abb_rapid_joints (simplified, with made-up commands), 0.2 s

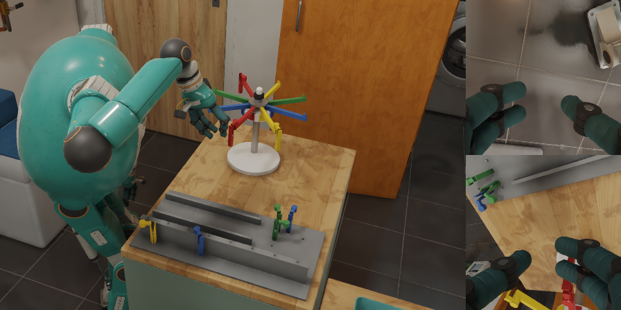R joints 146 119 -98 137 -75 91 92, 327 -350 1158, 42 0 -91, -64 71 -30, 20, tips 0 -19 146, 12 18 147, -12 18 147. L joints 17 39 -89 57 -148 18 -48, 67 331 372, -7 -6 -100, -36 -93 9, 30, tips 0 24 146, 12 -23 147, -12 -23 147. Torso joints 470. Base. Camera 132 -1375 1829, 19 79 -58, 98 -20 5
T_ROB_R: MoveAbsJ [145.9,118.8,-98.1,136.9,-74.6,91.1,92.4], v10, fine, tool0;
T_ROB_R: g_MoveTo 20.1;
T_ROB_R: Set_thumb [0.0,-19.2,145.7];
T_ROB_R: Set_index [11.5,18.1,147.0];
T_ROB_R: Set_middle [-11.5,18.0,146.7];
T_ROB_L: MoveAbsJ [17.2,38.6,-89.0,57.3,-147.7,17.6,-47.6], v10, fine, tool0;
T_ROB_L: g_MoveTo 29.7;
T_ROB_L: Set_thumb [0.0,24.0,145.8];
T_ROB_L: Set_index [11.5,-22.7,146.7];
T_ROB_L: Set_middle [-11.5,-22.7,146.7];
Set_torso [469.7];
Set_base [0.0,0.0,0.0];

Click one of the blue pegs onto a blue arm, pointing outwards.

T_ROB_R: MoveAbsJ [146.9,127.1,-100.1,138.5,-79.0,96.2,111.7], v300, fine, tool0;
T_ROB_R: Set_thumb [0.0,-19.3,145.8];
T_ROB_R: Set_index [11.5,18.0,147.0];
T_ROB_R: Set_middle [-11.5,18.1,147.1];
T_ROB_L: MoveAbsJ [17.2,38.8,-88.7,57.6,-148.1,17.9,-47.5], v10, fine, tool0;
T_ROB_L: g_MoveTo 30.5;
T_ROB_L: Set_index [11.5,-22.6,147.0];
T_ROB_L: Set_middle [-11.5,-22.6,147.0];
